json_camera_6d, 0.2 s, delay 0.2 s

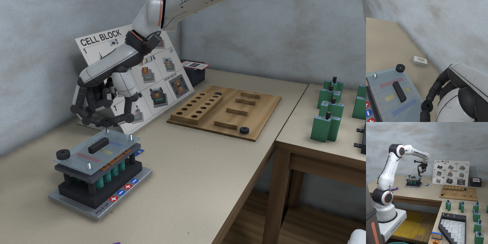R -176 11 793, 0 94 33, -100 2 -4, 10, tips 25 44 155, 25 87 155, 9 64 89, -14 61 80, -31 60 72. Base. Camera 469, 0 -90 -44
{"arm": {"position": [-0.176, 0.011, 0.793], "rotation": [0.048, 0.331, -0.942, -0.999, 0.020, -0.044], "gripper": 0.010, "thumb": [0.025, 0.044, 0.155], "index": [0.025, 0.087, 0.155], "middle": [0.009, 0.064, 0.089], "ring": [-0.014, 0.061, 0.080], "little": [-0.031, 0.060, 0.072]}, "base": [0.000, 0.000, 0.000]}

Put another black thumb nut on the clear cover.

{"arm": {"position": [-0.176, 0.019, 0.799], "rotation": [0.048, 0.331, -0.942, -0.999, 0.020, -0.044], "gripper": 0.000, "thumb": [0.026, 0.053, 0.152], "index": [0.027, 0.079, 0.151], "middle": [0.009, 0.063, 0.090], "ring": [-0.014, 0.061, 0.079], "little": [-0.030, 0.059, 0.072]}, "base": [0.000, 0.000, 0.000]}
